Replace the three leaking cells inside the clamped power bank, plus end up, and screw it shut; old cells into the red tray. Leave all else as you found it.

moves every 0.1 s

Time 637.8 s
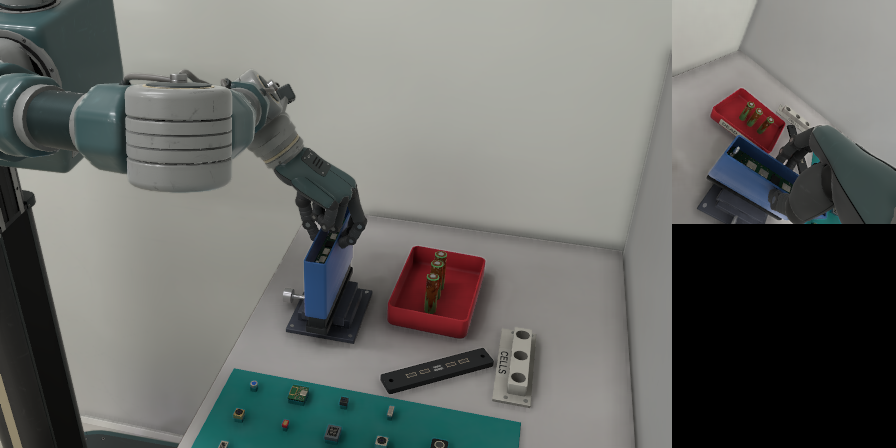C532 R500658488502600500597498474028t515526624i524568625m506568625r490543556l478542551e466583416

R499504501
R499504502
R499504502
R499505501
R499505501
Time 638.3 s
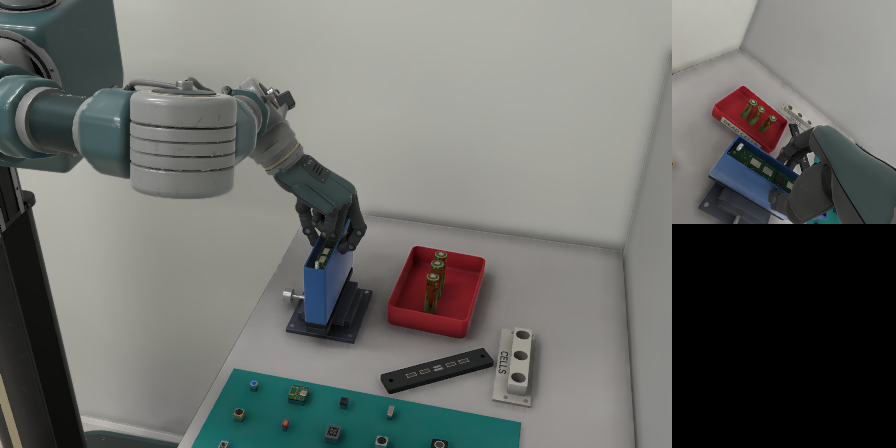C532 R500661488502600500597498474028t515526624i523568625m506568625r490543556l478542551e466585417

R499504501
R499503501
R499502501
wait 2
R499501502t501507499i500496499m500496499
Rt500499500i500499500m500499500
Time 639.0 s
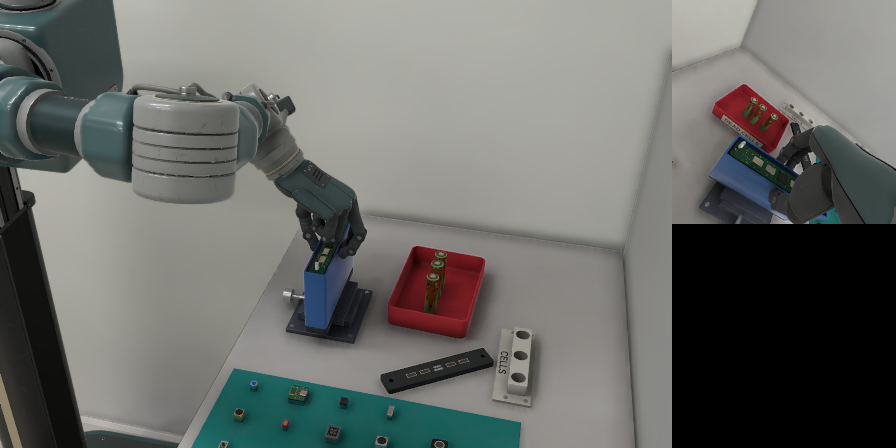C532 R500662488502600500597498474028t514526624i523568625m506568625r490543556l478542551e467586417

Ri500501500m500501500
R499501500t500499500i500502500m500502500
Rt500498500i500503500m500503500
R499499501t500497500i500503500m500503500
R499493501t500492500i500508500m500508500r500498504l500499503e499493502
R499484501r500499503
